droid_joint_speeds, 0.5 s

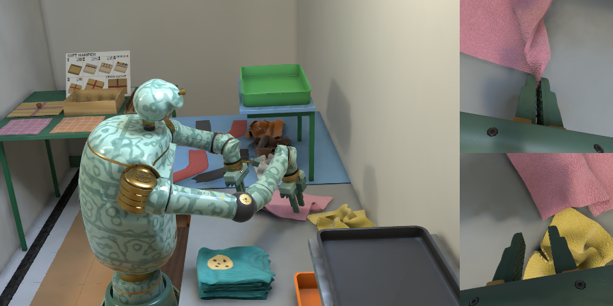R joints 81 -7 -64 64 86 -113 -48, 591 75 75, 23 8 -97, 54 82 20, 30. L joints 64 44 -60 138 114 -139 107, 395 171 73, 20 0 -98, -43 -90 -9, 4. Torso joints 245. Base. Camera 387 -1616 1027, -2 92 -40, 100 0 -5

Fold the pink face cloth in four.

[-0.04, -0.16, -0.06, -0.37, -0.25, 0.38, -0.68, 0.76, 0.00, 0.00, 0.00, 0.00, 0.00, 0.00, 0.00, 0.99, 0.000, 0.000, 0.000, 0.000]
